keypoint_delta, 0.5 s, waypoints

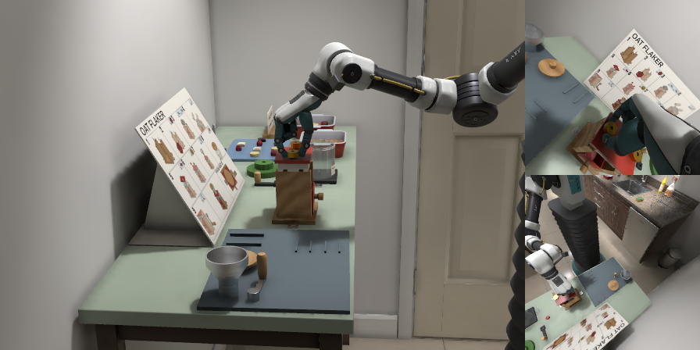R 54 439 1469, 1 100 1, -100 1 -6, 12, tips 16 29 124, 15 66 125, 6 45 62, -10 43 56, -22 41 51. Base. Camera 609, -1 32 95, 100 4 0

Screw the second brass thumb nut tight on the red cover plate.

R501500501479500519514500479t499505499i500497499m500498511r500497510l501498508 B500500500
